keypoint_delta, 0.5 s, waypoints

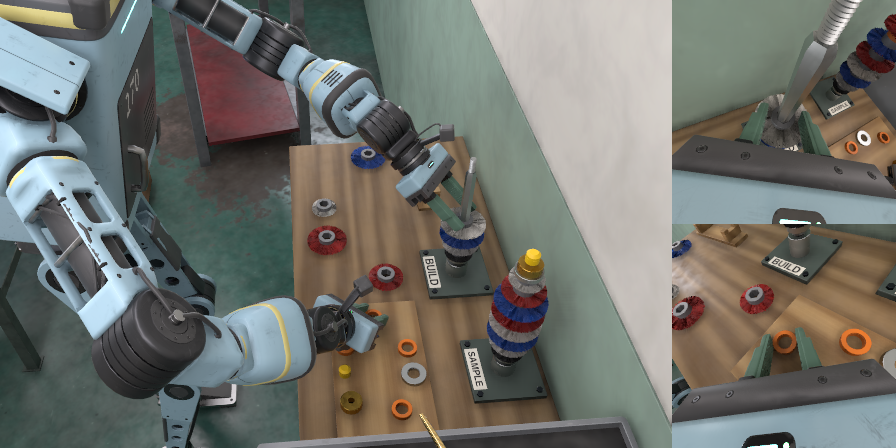R 47 946 730, 49 61 62, 79 0 -61, 32. L 208 816 849, 67 62 -41, -52 -1 -85, 43. Base. Camera 971, -1 70 71, 100 2 0

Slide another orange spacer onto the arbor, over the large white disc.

R502477501526501481475501520 L483493511500501500500501500
